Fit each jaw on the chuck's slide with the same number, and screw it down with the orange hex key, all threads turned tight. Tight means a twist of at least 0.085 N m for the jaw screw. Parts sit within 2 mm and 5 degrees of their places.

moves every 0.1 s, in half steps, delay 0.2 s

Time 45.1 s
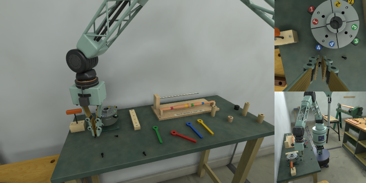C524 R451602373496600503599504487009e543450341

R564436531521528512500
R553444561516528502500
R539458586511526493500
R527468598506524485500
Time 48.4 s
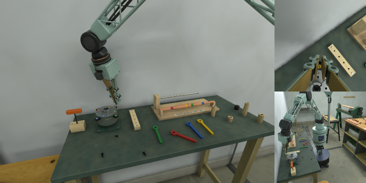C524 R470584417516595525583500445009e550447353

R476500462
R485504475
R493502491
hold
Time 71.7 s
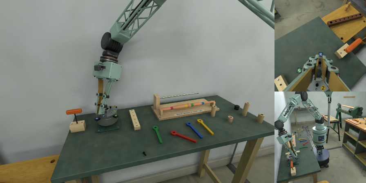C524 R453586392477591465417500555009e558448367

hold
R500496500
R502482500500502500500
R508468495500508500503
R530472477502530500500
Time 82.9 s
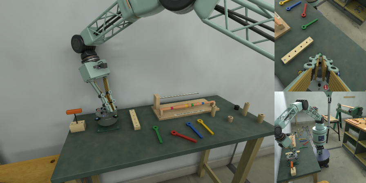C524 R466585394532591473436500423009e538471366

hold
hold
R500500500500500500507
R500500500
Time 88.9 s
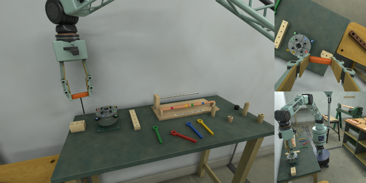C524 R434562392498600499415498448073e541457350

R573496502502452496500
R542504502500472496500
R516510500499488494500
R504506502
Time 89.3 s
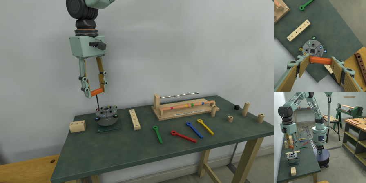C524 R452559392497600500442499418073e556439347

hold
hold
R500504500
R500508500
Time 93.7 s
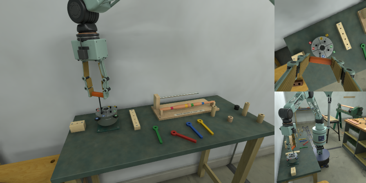C524 R454563392500600500591500458073e556440348

R500502500500580500500
R500502500500580500500
R498502500500580500500
R498502500500580500500
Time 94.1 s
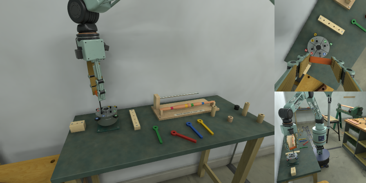C524 R454563392500600500550500414073e556440348

R500502500500578500500
R500502500500568500500
R500502500500552500500
R498502500500528500500
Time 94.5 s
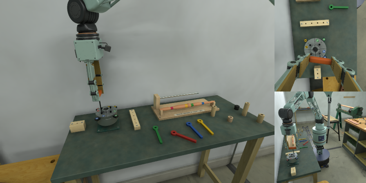C524 R454563392500600500494500400073e556440348

R500502500
hold
hold
R500494500500488500500
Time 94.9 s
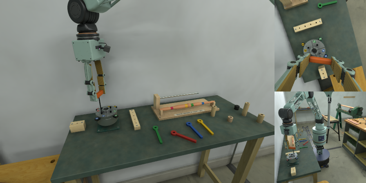C524 R454563392500600500476500403073e556440348

R500486500500472500500
R500488500500448500500
R500496500500428500500
R500502500500420500500
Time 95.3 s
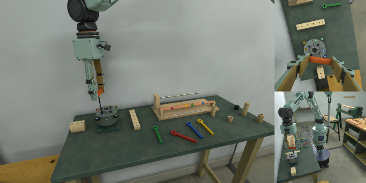C524 R454561392499600500490500400073e556439348

R502500500500418500500
R500500500502418500500
R500500500502420500500
R500500500500420500500
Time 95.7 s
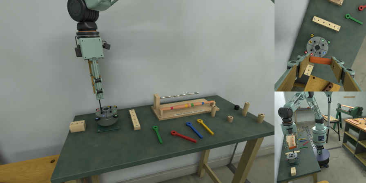C524 R454561392500600500549500413073e557439348

R500500502500418500500
R500500502500418500500
R500500500500418500500
R500498500500418500500
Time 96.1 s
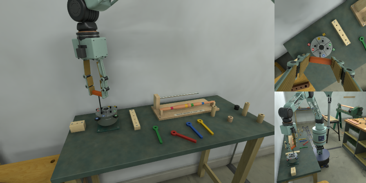C524 R454561392500600500590500457073e557439347

R500500500500418500500
R500500502500418500500
R500500502500418500500
R500498500500418500500
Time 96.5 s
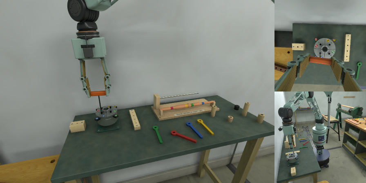C524 R454561392500600500599500517073e557439348

R500498500500418500500
R500500500502418500500
R500500500502418500500
R498500500500418500500
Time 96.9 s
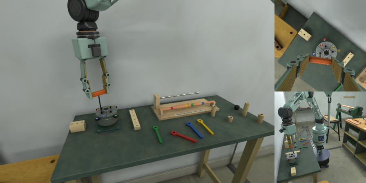C524 R454561393500600500570500571073e557439348

R498500500500418500500
R500500500500418500500
R500498500500418500500
R500498500500418500500
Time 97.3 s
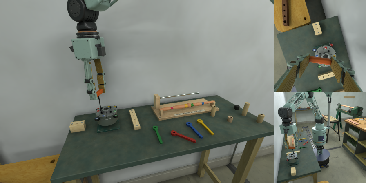C524 R453561393500600500516500599073e556440348

R498502500500420500500
R500500500500420500500
R500500500500418500500
R500498500500418500500
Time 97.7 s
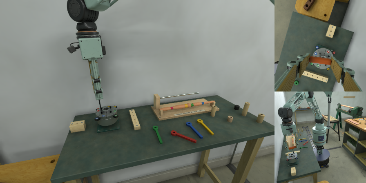C524 R453561393500600500456500590073e556440348

R500500500500418500500
R500500498500418500500
R500500498500418500500
R500498498500418500500
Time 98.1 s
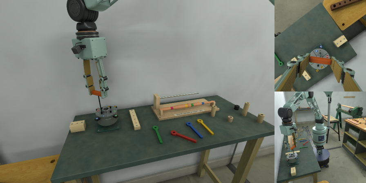C524 R453561393500600500412500547073e556440348

R500500500500418500500
R500502500500422500500
R500504500500430502500
R500506500500452502500
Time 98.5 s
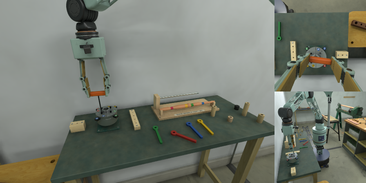C524 R453561392500600500401500487073e556440348

R500508500500478500500
R500506500500508500500
R500504500500534500500
R500502500500556500500
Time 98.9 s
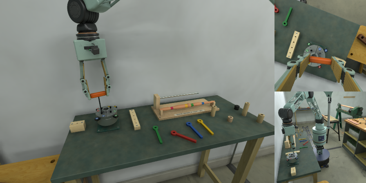C524 R453563392500600500408500460073e556440348

R498502500500572500500
R498502500500580500500
R500502500500580500500
R500502502500580500500
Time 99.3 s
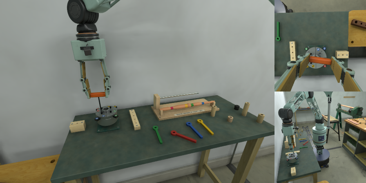C524 R453563392500600500400500504073e556440348

R500502502500582500500
R500502502500582500500
R500502500500582500500
R500502500500582500500
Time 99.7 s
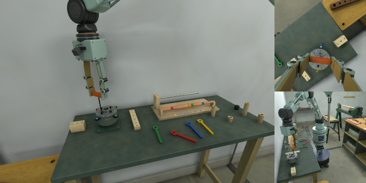C524 R453563393500600500420500561073e556440348

R500502500500580500500
R500502500500580500500
R500502500500582500500
R500502500500582500500
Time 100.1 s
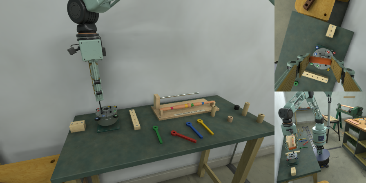C524 R453563393500600500470500595073e556440348

R500502502498580500500
R502502502498580500500
R502502500500582500500
R500502498502582500500
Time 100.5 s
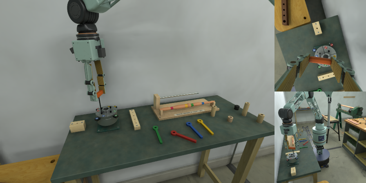C524 R454563393500600500530500595073e556440348

R500502500500580500500
R500502500498580500500
R502502500498582500500
R500502500500582500500
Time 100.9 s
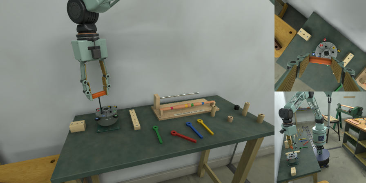C524 R454563393500600500580500561073e556440348

R500502500500580500500
R500502500500580500500
R500502500500582500500
R500502498500582500500
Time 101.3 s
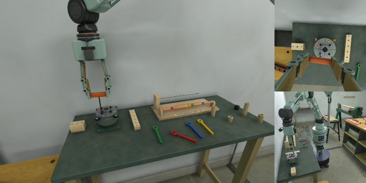C524 R454563393500600500600500504073e556440348

R500502500500580500500
R500502500500580500500
R500502500500582500500
R500502500500582500500
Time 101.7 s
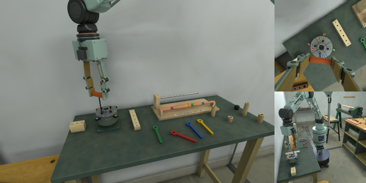C524 R454563392500600500584500446073e556440348

R500502500500582500500
R498502500500582500500
R498502500500580500500
R498502500500578500500
